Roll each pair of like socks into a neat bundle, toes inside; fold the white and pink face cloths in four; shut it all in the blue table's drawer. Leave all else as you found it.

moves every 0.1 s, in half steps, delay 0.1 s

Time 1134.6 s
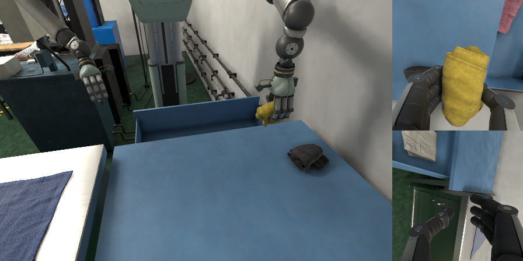C538 R399598426539564434533424445027t500486645i523531647m500531647r477531647e314504496 L567602401502600494481507598026t500527644i523484647m500483647r477484647e573513476

B500491500
B500490500
B500490500
B500490500
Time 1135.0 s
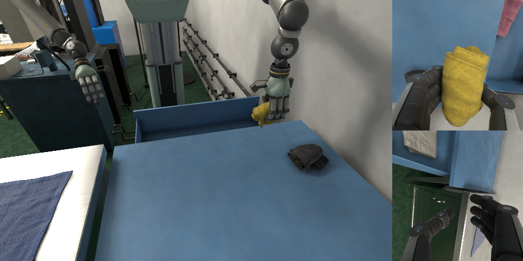C538 R395598425539564434533424445027t500486645i523531647m500531647r477531647e310504496 L562602400502600494481507598026t500527644i523484647m500483647r477484647e568513475

B500490499
B500490499
B500490500
B500490500
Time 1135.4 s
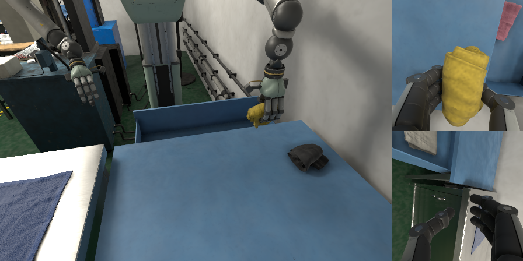C538 R391598425539564434533424445027t500486645i523531647m500531647r477531647e305504495 L558602399502600494481507598026t500527644i523484647m500483647r477484647e564513474

B500491500
B500492500
B500493500
B500495500
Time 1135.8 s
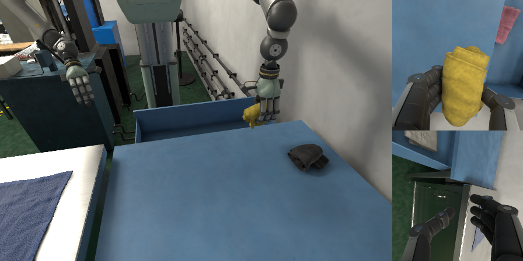C538 R387598424539564434533424445027t500486645i523531647m500531647r477531647e302504494 L554602398502600494481507598026t500527644i523484647m500483647r477484647e560513474

B500496500
hold
B500498500
hold
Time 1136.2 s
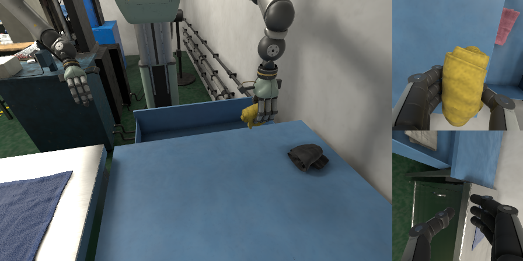C538 R386598424539564434533424445027t500486645i523531647m500531647r477531647e301504494 L553602398502600494481507598026t500527644i523484647m500483647r477484647e559513473

hold
hold
hold
L499502527496500499500e525498523
L495504550494500498500e548494551
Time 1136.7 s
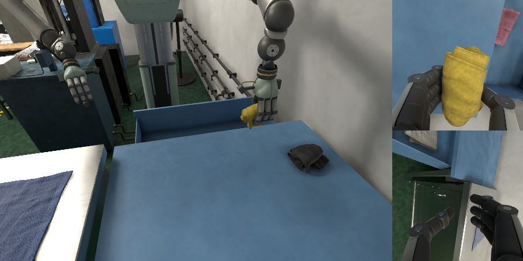C538 R386598424539564434533424445027t500486645i523531647m500531647r477531647e300504494 L553602398502600493481507598026t500527644i523484647m500483647r477484647e561512475

L495506563492500500500e553498556
L494506559492500500500
L494508559492500500500
L494506559492500500500
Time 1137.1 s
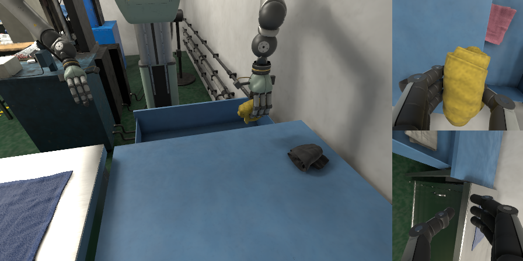C538 R386598424539564434533424445027t500486645i523531647m500531647r477531647e300504494 L552603411503599487482513597026t500527644i523484647m500483647r477484647e572513489

L495504557494500500500
L492506558492500500500
L492506558492500498500
L494508561492500498500
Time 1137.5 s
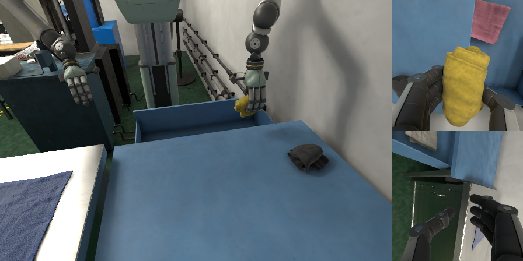C538 R386598424539564434533424445027t500486645i523531647m500531647r477531647e301504494 L550605423504598481482519596026t500527644i523484647m500483647r477484647e579514501

L494506559494500500500
L495508557494500500500
L494518552
L495528548502500501500
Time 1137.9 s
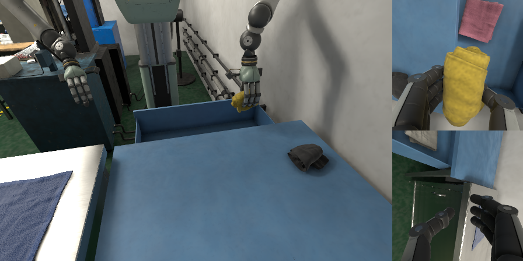C538 R386598424539564434533424445027t500486645i523531647m500531647r477531647e301505494 L549607435504597477482524595026t500527644i523484647m500483647r477484647e583514512

L496532545
L496534545504500501500
L496534546
L496532546502500501500
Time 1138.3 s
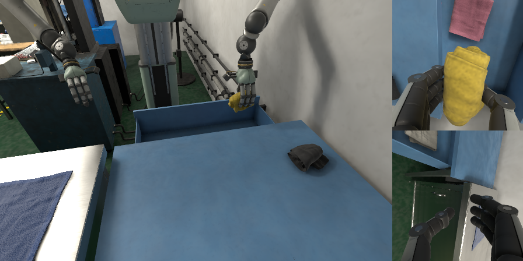C538 R386598424539564434533424445027t500486645i523531647m500531647r477531647e301505494 L548615444504598479482521596026t500527644i523484647m500483647r477484647e584516517

L496532546504500501500
L496534546
L496534545504500501500
L496534545504500501500
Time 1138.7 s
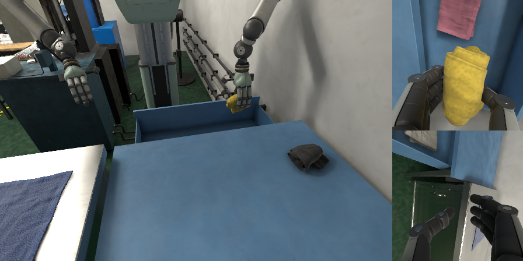C538 R386598424539564434533424445027t500486645i523531647m500531647r477531647e301505494 L547622454504598481481519596026t500527644i523484647m500483647r477484647e585517521

L497536541506500502500
L496540536508500502500
L495544534510500503500
L496544530512500501500
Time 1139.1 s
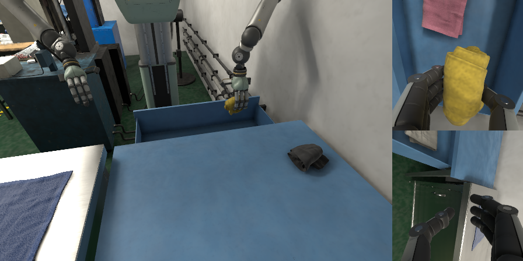C538 R386598424539564434533424445027t500486645i523531647m500531647r477531647e301505494 L547631462502599486481514597026t500527644i523484647m500483647r477484647e584520522

L496546530512500501500
L498546531514500504500
L498546531512500503500e489518478
L498544531512500501500
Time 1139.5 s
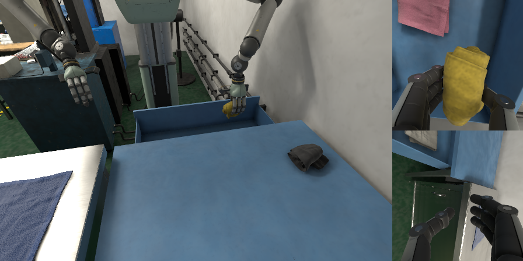C538 R386598424539564434533424445027t500486645i523531647m500531647r477531647e301505494 L546641469500600496481504598026t500527644i523484647m500483647r477484647e582525519

L497546526510500501500
L498548524510500503500
L497550518508500502500
L499548512
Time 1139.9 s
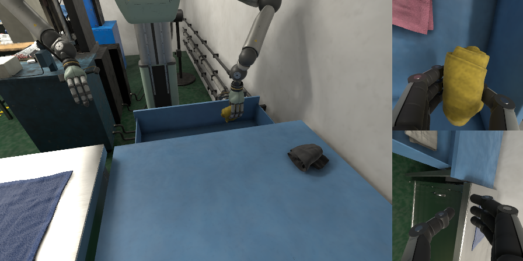C538 R386598424539564434533424445027t500486645i523531647m500531647r477531647e301505494 L545652474499600504481496598026t500527644i523484647m500483647r477484647e579530515

L498530506
L499510504
hold
hold
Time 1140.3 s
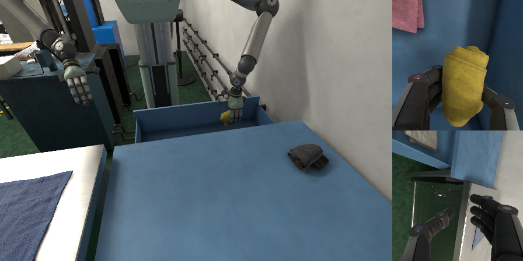C538 R386598424539564434533424445027t500486645i523531647m500531647r477531647e301505494 L545658475499600505481495598026t500527644i523484647m500483647r477484647e578533514

hold
hold
L501498498
L499498498
hold
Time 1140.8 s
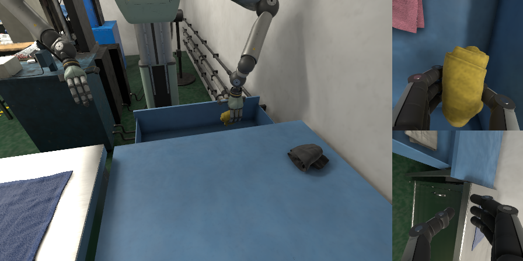C538 R386598424539564434533424445027t500486645i523531647m500531647r477531647e301505494 L545658475499600505481495598026t500527644i523484647m500483647r477484647e578533514

hold
hold
L501506498
L502514492
L503518490498500499500
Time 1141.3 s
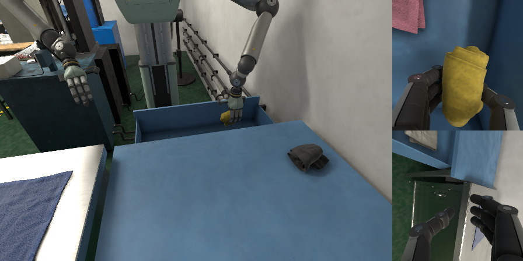C538 R386598424539564434533424445027t500486645i523531647m500531647r477531647e301505494 L545659474499600505481495598026t500527644i523484647m500483647r477484647e578534513

L502518492
L502518494498500499500
L502518492496500499500
L502518492
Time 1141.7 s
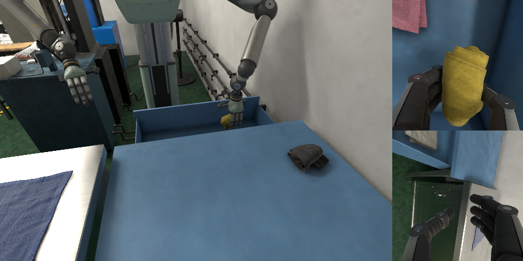C538 R386598424539564434533424445027t500486645i523531647m500531647r477531647e301505494 L545663472499600503481497598026t500527644i523484647m500483647r477484647e576536512

L502516492498500499500
L503516490498500499500
L501516490
L501514488496500499500
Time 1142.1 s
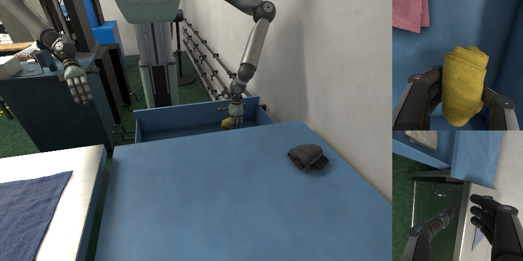C538 R386598424539564434533424445027t500486645i523531647m500531647r477531647e301505494 L546667470500600502481498598026t500527644i523484647m500483647r477484647e574539510

L504512486
L503512488496500499500
L502514486e491506487
L504514486e490506485
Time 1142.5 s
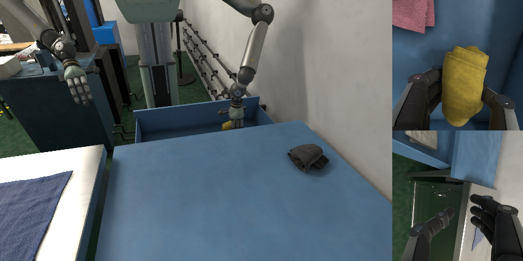C538 R386598424539564434533424445027t500486645i523531647m500531647r477531647e301505494 L546670467500600500481500598026t500527644i523484647m500483647r477484647e572541508

L504512486498500501500e491506487
L501514488496500499500
L501512488496500499500
L502506494
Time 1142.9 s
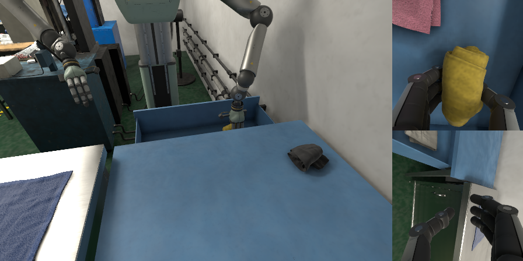C538 R386598424539564434533424445027t500486645i523531647m500531647r477531647e301505494 L547673463501600498481502598026t500527644i523484647m500483647r477484647e570542506

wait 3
Li500500499m500501500r500499500
Lt500508502i500490502m500491502r500490502
Lt500522502i500472502m500473502r500472502
Lt500529501i500464501m500464501r500464501
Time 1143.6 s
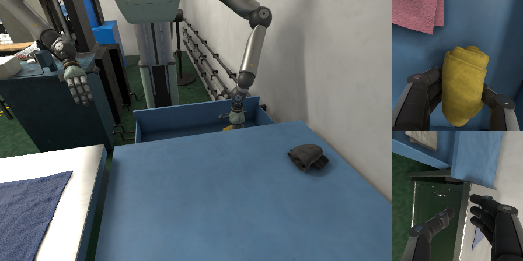C538 R386598424539564434533424445027t500486645i523531647m500531647r477531647e301505494 L547674462500600497481503598033t500530645i523479648m500479648r477480648e570543506

Lt500527499i500472499m500472499
Li500480497m500479497r500479497
Lr500489498
hold
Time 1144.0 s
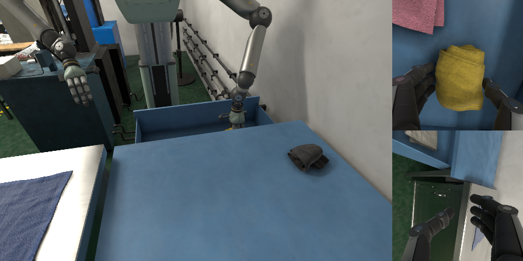C538 R386598424539564434533424445027t500486645i523531647m500531647r477531647e301505494 L547674462500600497481503598093t500557646i523446648m500446648r477446648e570543506

hold
hold
Li500499500
hold
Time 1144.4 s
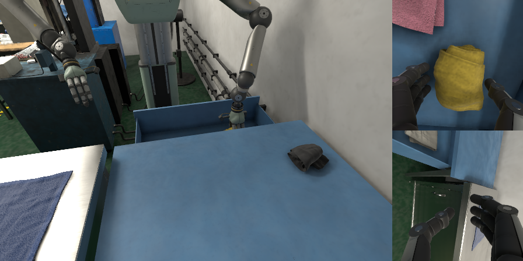C538 R386598424539564434533424445027t500486645i523531647m500531647r477531647e301505494 L547674462500600497481503598100t500559645i523442647m500442646r477442647e570543506

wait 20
L500470500
L500440500
L502426499
L500428500498500499500
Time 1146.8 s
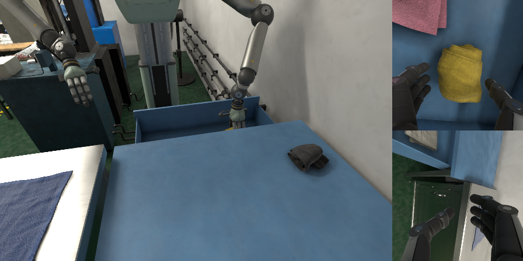C538 R386598424539564434533424445027t500486645i523531647m500531647r477531647e301505494 L547666462501600497481503598100t500559645i523442647m500442646r477442647e575537509

L499430498
L500430494498498499500
L499432487494498498500e518464511
L498438483492498498500e514468508
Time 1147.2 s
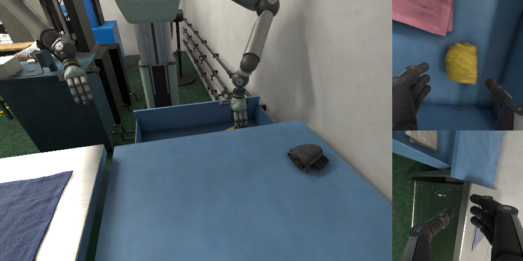C538 R386598424539564434533424445027t500486645i523531647m500531647r477531647e301505494 L547650461501600495480505598100t500559645i523442647m500442646r477442647e579529513

L499460489
L501486498
hold
hold
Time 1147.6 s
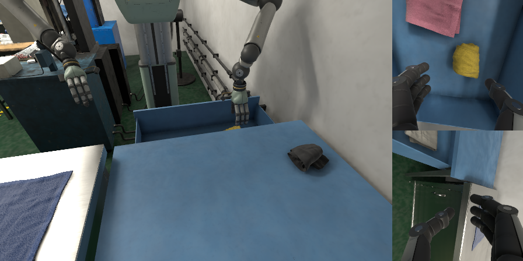C538 R386598424539564434533424445027t500486645i523531647m500531647r477531647e301505494 L547643459502600492480508598100t500559645i523442647m500442646r477442647e580526514

hold
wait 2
L499500504
hold
L499500502
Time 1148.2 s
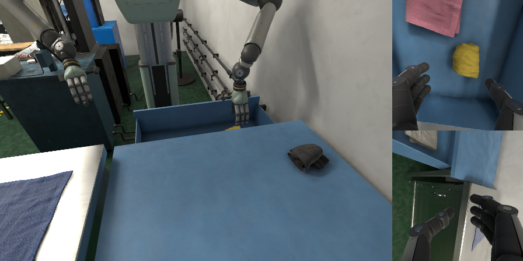C538 R386598424539564434533424445027t500486645i523531647m500531647r477531647e301505494 L547644459502600492480508598100t500559645i523442647m500442646r477442647e580526514

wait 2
L500470492496498501500t500503500i500497500m500497500r500496500
L498442483492496500500t500505500i500495500m500495500r500495500
L498430479490496497500
L498432479490498497500
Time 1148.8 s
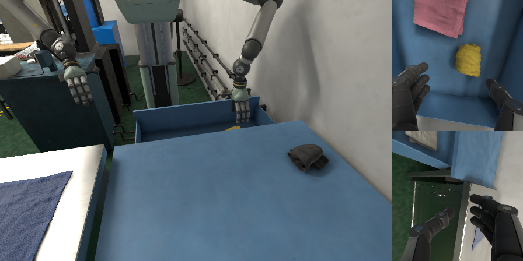C538 R386598424539564434533424445027t500486645i523531647m500531647r477531647e301505494 L547636456502599489478512597106t500562645i523439647m500439647r477439647e582523516

L500434477492496498500
L501438473494496498500
L502444463496496499500
L505450452496496499500e495486472
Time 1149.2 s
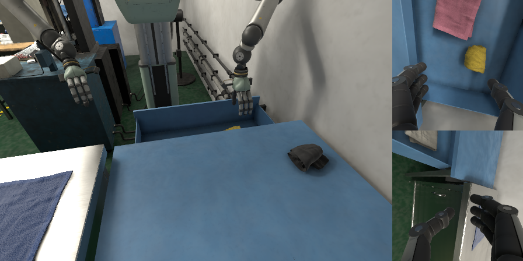C538 R386598424539564434533424445027t500486645i523531647m500531647r477531647e301505494 L547622450504598483476517596110t500564645i523437647m500437646r477438647e583518516

L506456448498496499500e493486465
L507454446498494499500
L508454446498494499500
L505456450498496499500
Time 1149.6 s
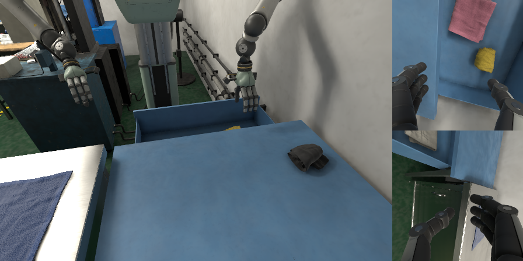C538 R386598424539564434533424445027t500486645i523531647m500531647r477531647e301504494 L548612438505598482472519594110t500565645i523437647m500437646r477438647e582516509

L506454448498496499500
L506454448498494499500
L509458444498494499500
L510464442501494498500
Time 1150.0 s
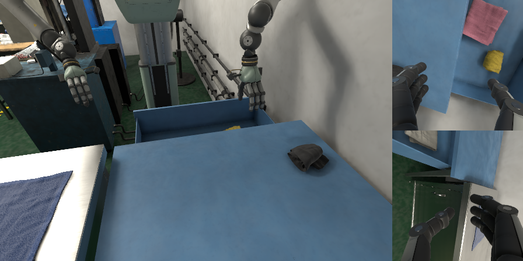C538 R386598424539564434533424445027t500486645i523531647m500531647r477531647e301504494 L550603427506598481469520593110t500565645i523437647m500437646r477438647e579514502

L512470441501494498500
L511472437500494500500e475474446
L513472437502492501500e472470445
L515470436502492501500e467478445
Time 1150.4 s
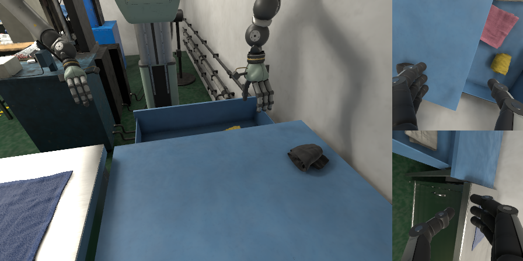C538 R386598424539564434533424445027t500486645i523531647m500531647r477531647e301504494 L553597413507598482464520591110t500565645i523437647m500437646r477438647e574509491

L514474440502494501500e465484447
L513474437500494500500
L512472439500492500500
L511474443502492501500
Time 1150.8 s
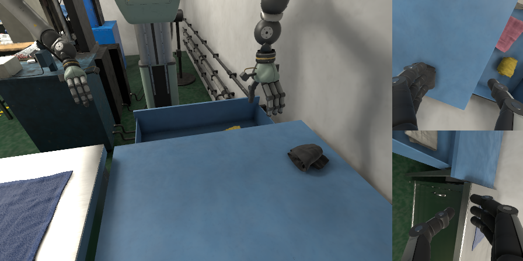C538 R386598424539564434533424445027t500486645i523531647m500531647r477531647e300504494 L556591399507598483459518590110t500565645i523437647m500437646r477438647e566506479

L507484467
L503494488
hold
hold
